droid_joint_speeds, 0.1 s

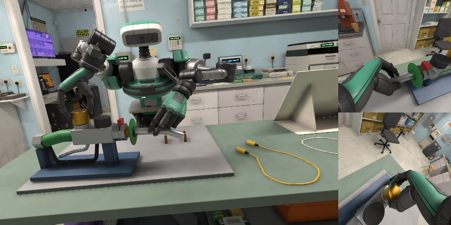R joints 125 7 -119 48 91 -101 106, 664 -162 201, -3 2 -100, 25 -97 -3, 40, tips 12 17 124, 24 71 125, 6 73 125, -10 41 57, -22 41 52. L joints 93 41 -80 85 79 -40 52, 676 60 133, 3 -60 -80, -100 5 -7, 14, tips 15 -31 124, 24 -59 125, 6 -61 125, -10 -43 56, -22 -42 51. Torso joints 179. Base. Camera 1233 111 329, -97 0 -26, 2 100 -9

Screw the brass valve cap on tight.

[-0.13, -0.20, 0.03, -0.45, 0.01, -0.24, 0.27, 0.74, 0.000, 0.000, 0.000, 0.000, 0.000, 0.000, 0.000, 0.000, 0.000, 0.000, 0.000, 0.000, 0.000, 0.000, 0.000, 0.00, 0.00, 0.00, 0.01, -0.01, 0.00, 0.01, 1.00, 0.000, 0.000, 0.000, 0.000, 0.000, 0.000, 0.000, 0.000, 0.000, 0.000, 0.000, 0.000, 0.000, 0.000, 0.000, 0.000, 0.000, 0.000, 0.00]
